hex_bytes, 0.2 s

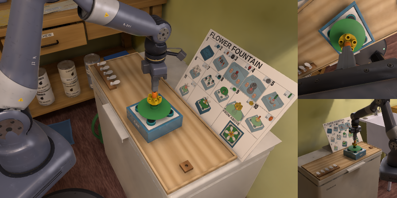R 23 561 688, 0 100 0, 26 0 -97, 0. Base. Camera 746, 0 67 75, 100 0 0

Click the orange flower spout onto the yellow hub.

7FC803833800800800FFF800800800
